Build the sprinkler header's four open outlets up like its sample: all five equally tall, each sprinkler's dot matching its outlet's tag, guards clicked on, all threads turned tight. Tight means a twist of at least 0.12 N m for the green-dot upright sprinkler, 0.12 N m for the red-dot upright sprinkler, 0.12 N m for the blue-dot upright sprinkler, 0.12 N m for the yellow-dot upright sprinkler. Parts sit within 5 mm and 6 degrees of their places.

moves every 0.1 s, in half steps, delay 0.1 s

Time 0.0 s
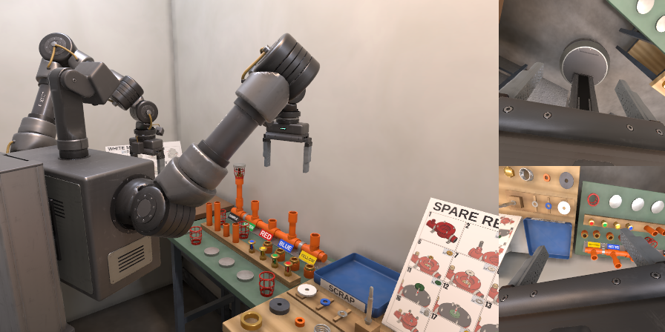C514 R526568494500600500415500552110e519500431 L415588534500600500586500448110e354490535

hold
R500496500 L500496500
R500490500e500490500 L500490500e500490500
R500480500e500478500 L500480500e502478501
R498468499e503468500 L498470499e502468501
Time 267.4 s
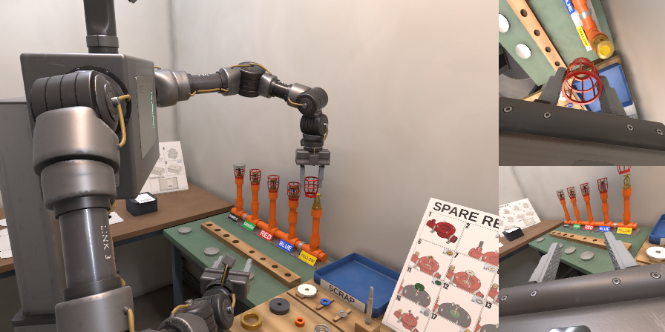C514 R492624465517500598598500483066e457596342 L554597546500600500600500498049e499508565

L534482538e514490471
L521500526e510508483
L510510513
hold
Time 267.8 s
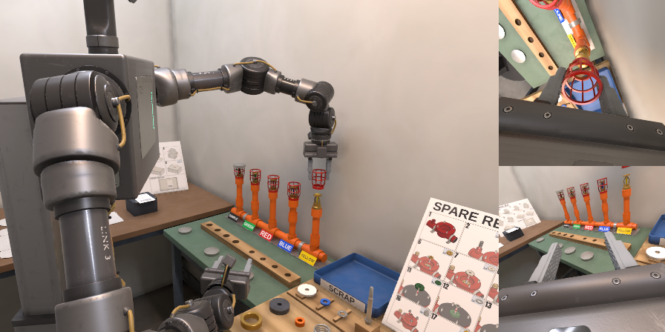C514 R492624464517500598598500483066e457596342 L561594553500600500600500498049e502505559

L500504500
hold
hold
hold
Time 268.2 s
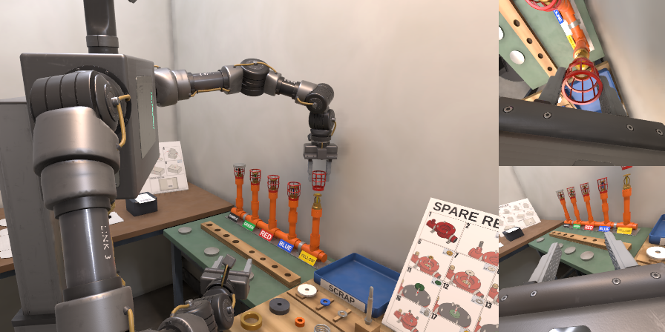C514 R492624464517500598598500483066e457596342 L561595553501600500600499498049e502506559

hold
L499508502
L499520502
L499530502
L500536500
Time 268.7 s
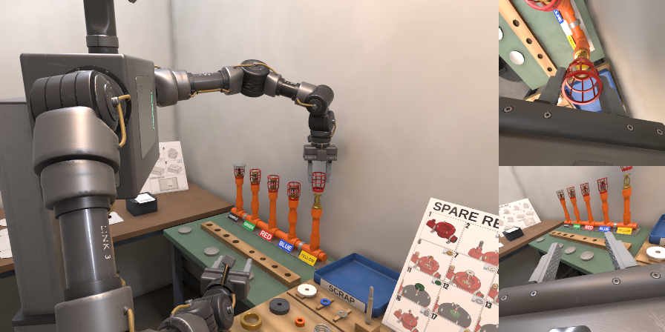C514 R492624464517500598598500483066e457596342 L561597554501600500600499498049e502507559

L499542502
L500544500
L500544500
L498540499500502500500
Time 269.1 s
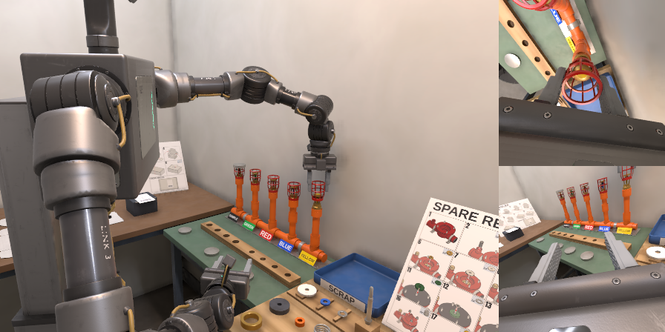C514 R492624464517500598598500483066e457596342 L561606554500600500600500498049e503513558

L497530500
L500518500500500500517
hold
L500502500
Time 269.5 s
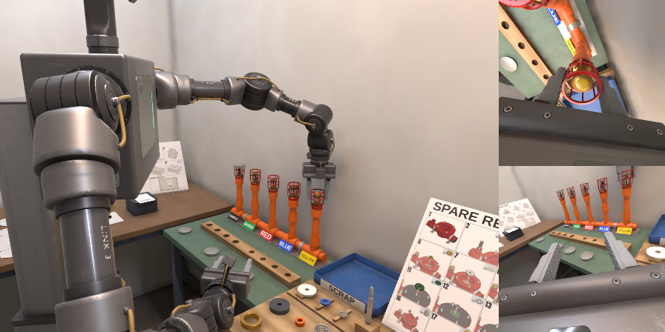C514 R492624464517500598598500483066e457596342 L561613554500600500600500497052e504518557

hold
L500498500
L500490500
L500478500
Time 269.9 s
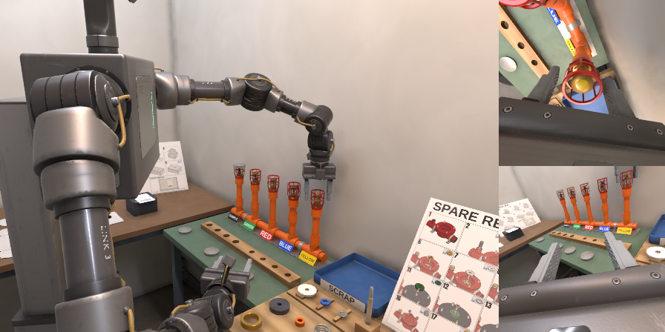C514 R492624464517500598598500483066e457596342 L561613554500600500600500497066e504518557

L500466500
L498458499
L498464499
L500478500
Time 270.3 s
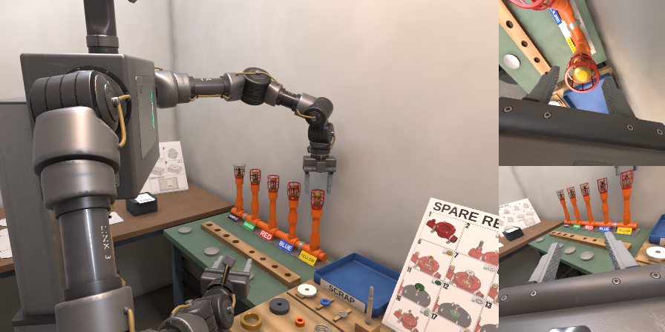C514 R492624464517500598598500483066e457596342 L561606554500600500600500497066e503513558

L500490500
hold
hold
L499500502500500500472
hold
